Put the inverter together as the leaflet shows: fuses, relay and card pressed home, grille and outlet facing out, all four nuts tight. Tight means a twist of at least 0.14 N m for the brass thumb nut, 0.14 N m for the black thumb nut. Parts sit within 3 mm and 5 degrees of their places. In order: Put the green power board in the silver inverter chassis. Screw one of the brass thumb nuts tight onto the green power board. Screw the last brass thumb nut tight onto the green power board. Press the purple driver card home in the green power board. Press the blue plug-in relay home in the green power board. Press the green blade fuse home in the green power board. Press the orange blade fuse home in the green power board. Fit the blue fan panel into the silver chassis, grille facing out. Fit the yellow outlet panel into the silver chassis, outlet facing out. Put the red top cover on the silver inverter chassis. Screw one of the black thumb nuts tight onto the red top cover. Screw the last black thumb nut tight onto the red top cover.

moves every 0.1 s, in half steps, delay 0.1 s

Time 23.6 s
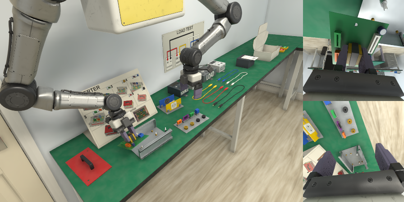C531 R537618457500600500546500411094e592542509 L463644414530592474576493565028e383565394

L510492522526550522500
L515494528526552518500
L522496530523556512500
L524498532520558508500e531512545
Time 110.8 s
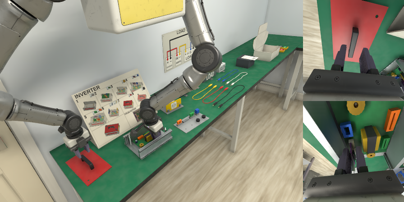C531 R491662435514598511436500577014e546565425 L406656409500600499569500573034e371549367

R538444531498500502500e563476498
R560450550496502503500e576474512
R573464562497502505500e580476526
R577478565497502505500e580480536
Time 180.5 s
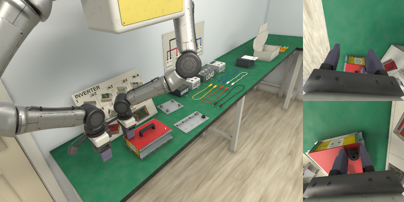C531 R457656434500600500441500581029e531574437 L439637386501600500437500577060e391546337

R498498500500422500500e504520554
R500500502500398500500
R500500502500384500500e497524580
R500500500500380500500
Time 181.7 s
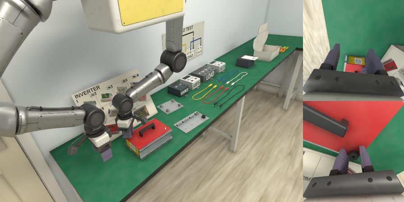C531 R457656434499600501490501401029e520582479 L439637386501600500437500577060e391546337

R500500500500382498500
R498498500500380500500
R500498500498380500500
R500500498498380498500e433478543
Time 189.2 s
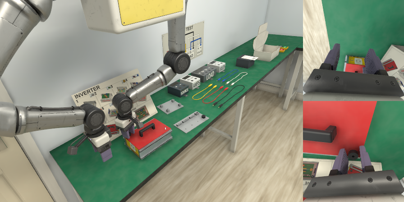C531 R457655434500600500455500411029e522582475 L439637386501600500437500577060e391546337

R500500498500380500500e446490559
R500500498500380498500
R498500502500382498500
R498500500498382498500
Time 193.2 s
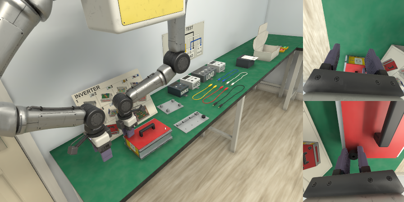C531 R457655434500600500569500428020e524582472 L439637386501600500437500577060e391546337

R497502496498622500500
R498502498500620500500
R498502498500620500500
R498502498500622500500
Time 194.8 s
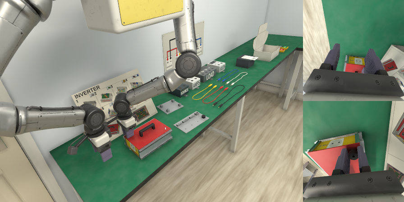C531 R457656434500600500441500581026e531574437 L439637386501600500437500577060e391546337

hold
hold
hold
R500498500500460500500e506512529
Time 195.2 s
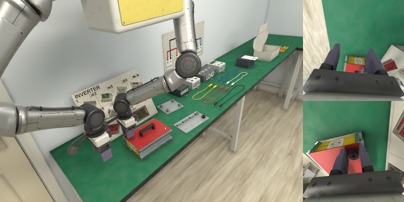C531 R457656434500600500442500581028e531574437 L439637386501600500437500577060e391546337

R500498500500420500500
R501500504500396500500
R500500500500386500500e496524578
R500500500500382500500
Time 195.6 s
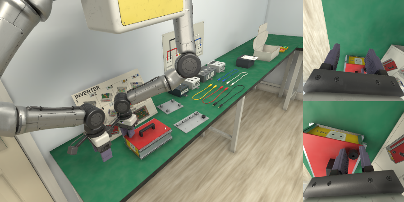C531 R457655434500600500406500534028e531577446 L439637386501600500437500577060e391546337

R502502502500380500500
R500502500500380500500e478514579
R500500500500380500500
R500500500500380498500
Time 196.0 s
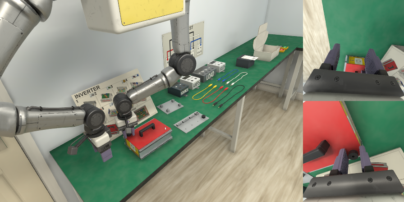C531 R457655434500600501414500448028e528581463 L439637386501600500437500577060e391546337

R500500498498380498500e460502571
R500500500498380500500
R499500504500380500500
R500500500500380500500e448492561
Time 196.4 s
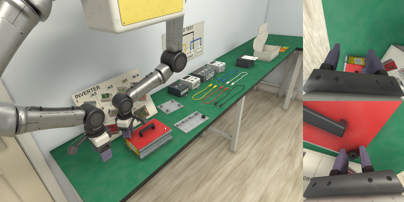C531 R457655434500600500487500401028e520582478 L439637386501600500437500577060e391546337

R498500498500380500500
R498500500500380498500
R500500498500380498500
R500500498498382500500e435478543
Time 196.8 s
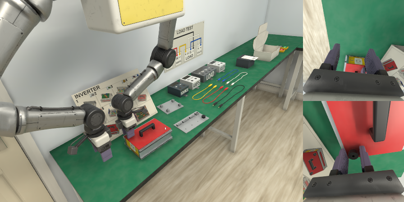C531 R457655434500600500570500428028e509580490 L439637386501600500437500577060e391546337

R500500500498380500500
R498498502500380500500
R500498500500380500500
R500500498500380500500
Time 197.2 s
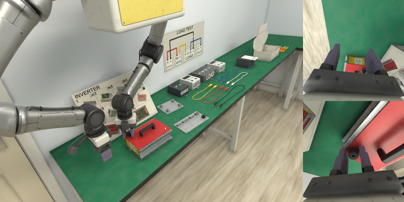C531 R457655434499600500600501510028e495575498 L439637386501600500437500577060e391546337

R500500500500380498500e425464512
R500500500500384498500
R498498500500386500500e449472501
R500500500500386500500e480488500
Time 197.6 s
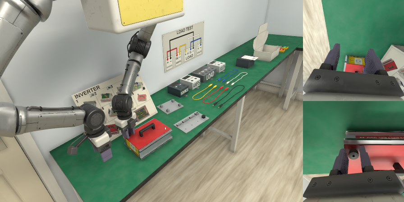C531 R457655434500600500556500583028e479567500 L439637386501600500437500577060e391546337

R502500500500386500500e498498500
R502500500500386500500e498500500
R500500500500386500500e496498499
R498500500500384500500e494496499
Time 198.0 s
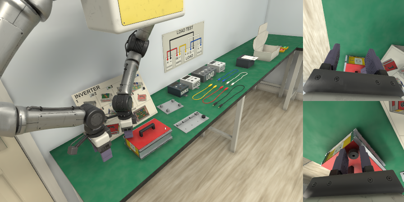C531 R457655434500600500474500597028e476566500 L439637386501600500437500577060e391546337

R500500500500386500486e475484497
R500500500500416500500
R498498500500460500500
hold
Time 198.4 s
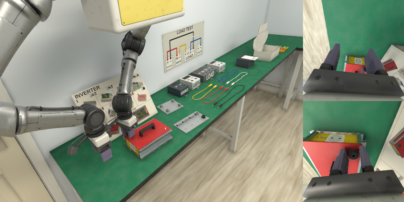C531 R457655434500600500418500558028e472563499 L439637386501600500437500577060e391546337

hold
hold
hold
R500500498500530500494e540524505
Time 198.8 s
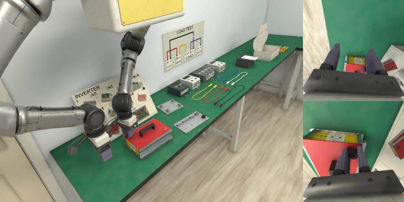C531 R457655434500600500417500556020e471562499 L439637386501600500437500577060e391546337

R500500498500576500500
R500500498500606500500e577544500
R500500498500616500500
R500502498498618500500
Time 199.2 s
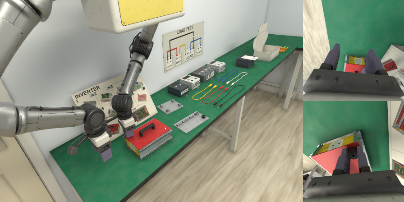C531 R457655434500600501461499592020e482569500 L439637386501600500437500577060e391546337

R500502498498618500500
R500502498498616500500
R500502498500616500500
R500502498500616500500
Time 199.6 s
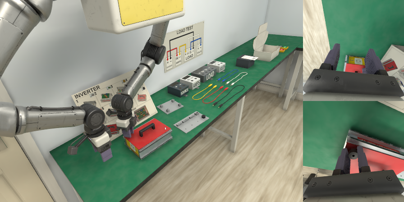C531 R457655434500600500544500590020e497576497 L439637386501600500437500577060e391546337

R500502498500618500500
R500502498500618500500
R500502498498616500500
R500502498498616500500
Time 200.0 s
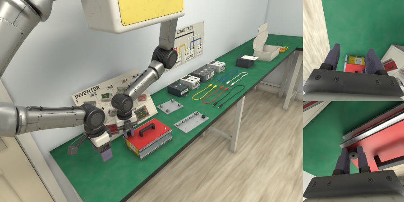C531 R457655434500600500597500525020e510580488 L439637386501600500437500577060e391546337

R500502498500618500500
R500502498500618500500
R500502498500616500500
R500502498500616500500
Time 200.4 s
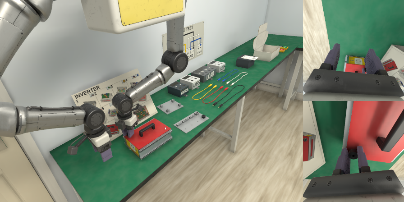C531 R457655434500600500582500443020e521582477 L439637386501600500437500577060e391546337

R500502498500618500500
R500502498500618500500
R500502498500618500500e520488431
R500502498500616500500
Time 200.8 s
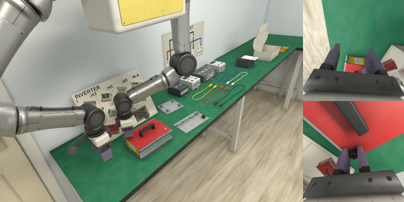C531 R457655434500600500510500401020e528581462 L439637386501600500437500577060e391546337

R500502498500616500500
R500502498500616500500e507482429
R500502498498616500500e500480437
R500502498498618500500e497478442
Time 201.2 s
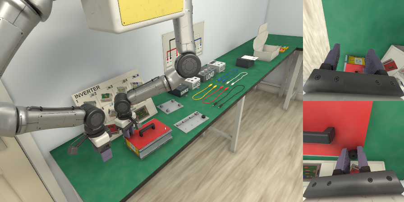C531 R457655434500600500432500427020e531578447 L439637386501600500437500577060e391546337

R500502498500618500500e497486462
R500502498500616500500e499496486
R500502498500616500500e500500500
R500502498500618500500e500498498
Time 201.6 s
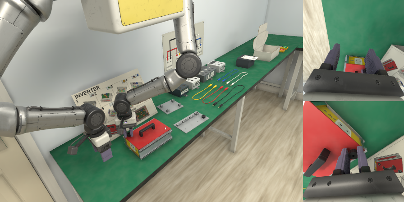C531 R457655434500600500400500503020e531575439 L439637386501600500437500577060e391546337

R500502500500618500500e499498494
R500502500500590500500e499498496
R500502500500542500500
hold
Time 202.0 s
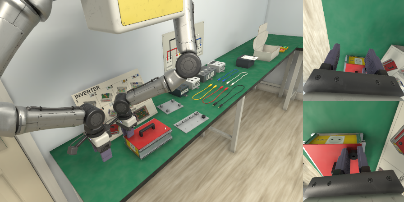C531 R457656434500600500426500568020e531575438 L439637386501600500437500577060e391546337

R500502500500502500500
hold
hold
R502502500500514500500e501502504
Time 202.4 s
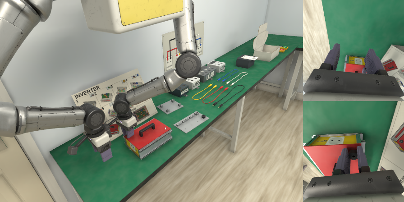C531 R457656434500600500427500569019e531574438 L439637386501600500437500577060e391546337

R502502500500534500500e500500502
R502502500500534500500
R502500500500518500500e500500498
hold
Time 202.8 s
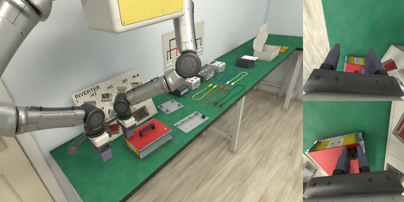C531 R457656434500600500441500580020e531574438 L439637386501600500437500577060e391546337

hold
R502500500500506500500
R502500500500524500500e500498498
R502500500500540500500e500500500
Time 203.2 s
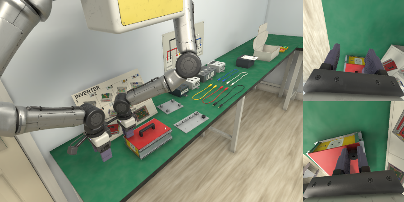C531 R457656434500600500444500583020e531575438 L439637386501600500437500577060e391546337

R502500500500530500500
hold
hold
R500500498500502500510
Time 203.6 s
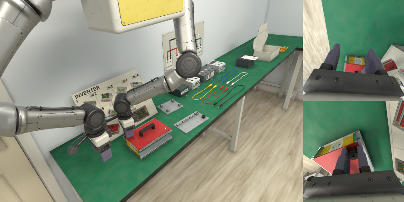C531 R457656434500600500458500591020e531574438 L439637386501600500437500577060e391546337

R500500498500502500508
hold
hold
hold
hold
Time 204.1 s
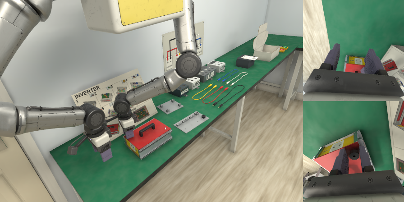C531 R457656434500600500458500591028e531574438 L439637386501600500437500577060e391546337

R500496502
R500474500
R507454503500494500505
R537450515500466500500e555502524
R573460529500434498500e587510563
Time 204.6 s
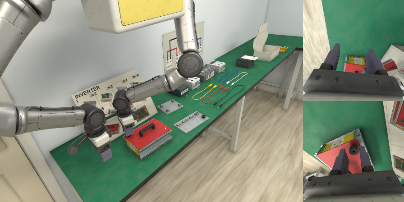C531 R457650434500600500457500590028e533573437 L439637386501600500437500577060e391546337

R595474541500414498500e598510589
R599486542500406500500e597504606
R601496542500402500500e589494618
R603500542500402500500e582486623
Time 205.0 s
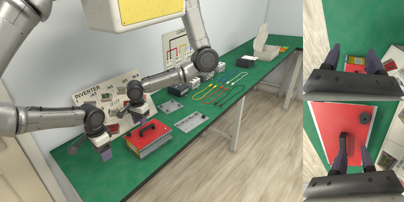C531 R475644441500600500415500552033e553575454 L439637386501600500437500577060e391546337

R604502544500404500500e572476623
R603504542500404498500e563468620
R601506542500404498500e552462616
R599506542500406500500e545456610
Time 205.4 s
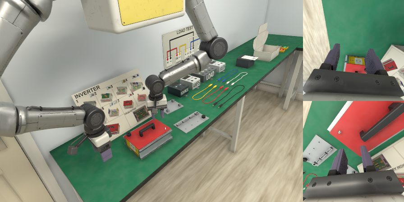C531 R497644451500600501402500482033e568570480 L439637386501600500437500577060e391546337

R601508542498406500500
R601510542498404498500
R601512542500404498500
R601512540500406500500
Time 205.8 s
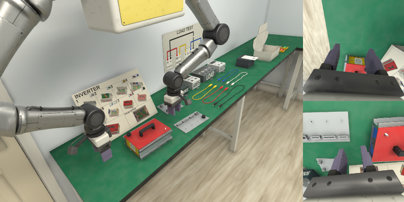C531 R519646460500600500437500422033e577560502 L439637386501600500437500577060e391546337

R601514540500406500500e517450568
R599516542500406500500e509454561
R598520543500406500500e509458549
R597524539500410500500e507466535
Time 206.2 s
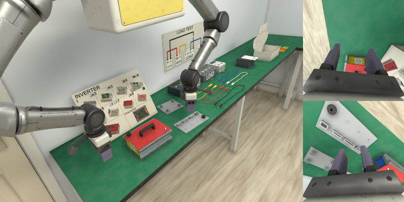C531 R540649469500600500503500400033e580549517 L439637386501600500437500577060e391546337

R581528532500426500500e500482522
R557532524500444500500
R529534513500470500500
R509530502500490500500
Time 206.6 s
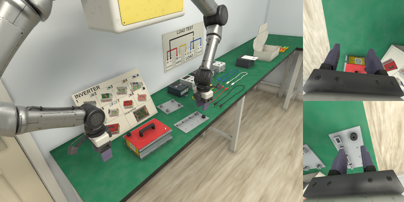C531 R558655477500600500556500417033e581545522 L439637386501600500437500577060e391546337

R500516498
hold
R500500500
hold
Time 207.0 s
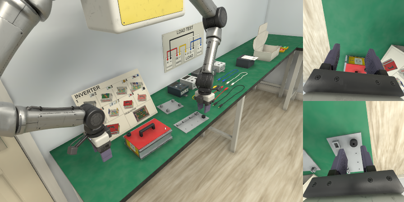C531 R559659477499600500560500420033e580547521 L439637386501600500437500577060e391546337

hold
R500500500
R500514500
R500538500500500498500
R500552500
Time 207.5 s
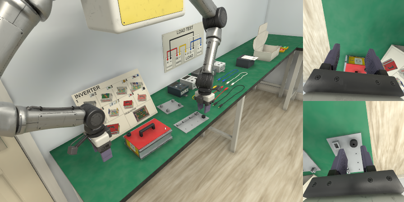C531 R559660477500600500560500420033e579547521 L439637386501600500437500577060e391546337

R500550500
R502536500500500500481
R500518500
R500506500
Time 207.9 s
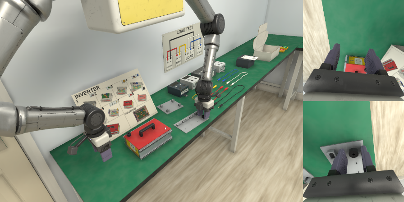C531 R559670477500600500560500420033e576554516 L439637386501600500437500577060e391546337

hold
hold
hold
hold
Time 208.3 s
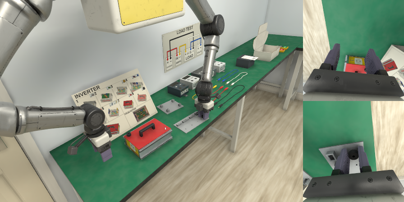C531 R559671477500600500560500420021e575554516 L439637386501600500437500577060e391546337

hold
R500500500500500500493
R500500500500500500504
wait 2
R500474500
R498446498500496500500
R484424491500474500500
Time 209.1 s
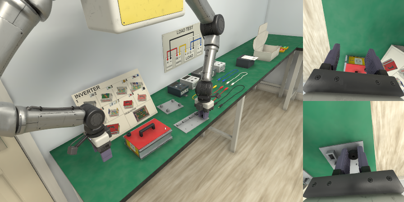C531 R559669477500600500560500420021e576553517 L439637386501600500437500577060e391546337

R463418478500448500500e496474542
R443428466500420500500e472496538
R429444460500400500500e453518529
R424460455500392502500e435534522
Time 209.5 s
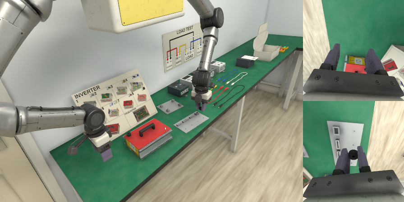C531 R552652473501600500584499446021e576548524 L439637386501600500437500577060e391546337

R424470453500390502500
R424476455500390500500
R426480455500390498500e419544501
R427484457500390500500e427542489
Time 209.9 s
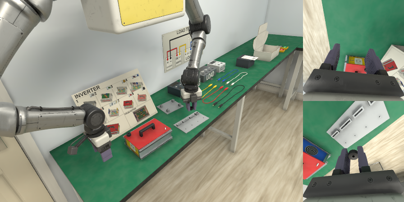C531 R537645463500600500597500524021e560556528 L439637386501600500437500577060e391546337

R426486455500390500500e428540483
R426490455500392500500e423538480
R426492455498392500500e424536476
R426494455500392500500e424532474
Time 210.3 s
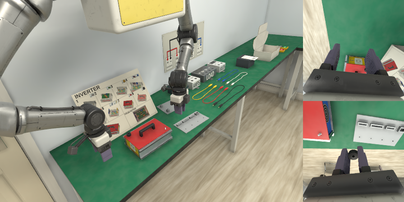C531 R521642453500600501549500587021e544565525 L439637386501600500437500577060e391546337

R429496456500394500500e416528473
R436502463500406500500e428522473
R450508471500424500500e437516477
R474518482500456500500e461510485
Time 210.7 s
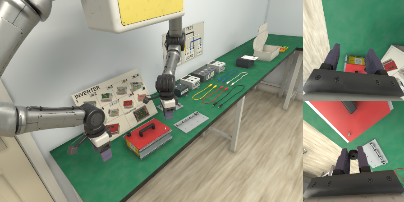C531 R506641443500600500475500597021e527571518 L439637386501600500437500577060e391546337

R491524494e496506489
R502516500e513504493
R502506502e510500498
hold
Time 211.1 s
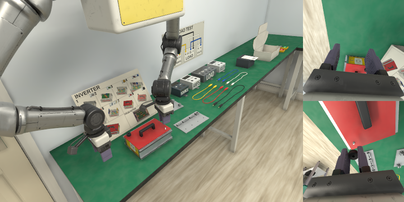C531 R503645441500600500457500590021e523573515 L439637386501600500437500577060e391546337

hold
R500522498
R498542500
R498540500498498500500
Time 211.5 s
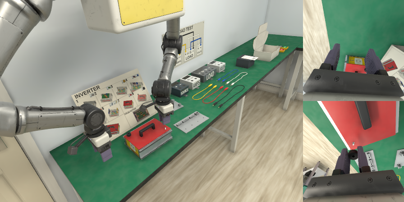C531 R502647441500600500457499590021e523573515 L439637386501600500437500577060e391546337

R500528500
R502522500
R500518500500508500500
R498510500500550500500
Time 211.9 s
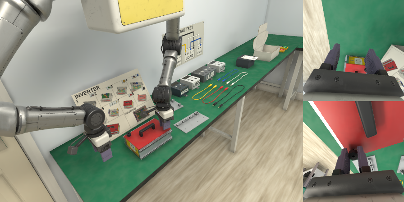C531 R502654441500600500456500590021e523574513 L439637386501600500437500577060e391546337

R498502500500594500500
R498502498500616500500
R498502500500620500500
R496502501500620500500
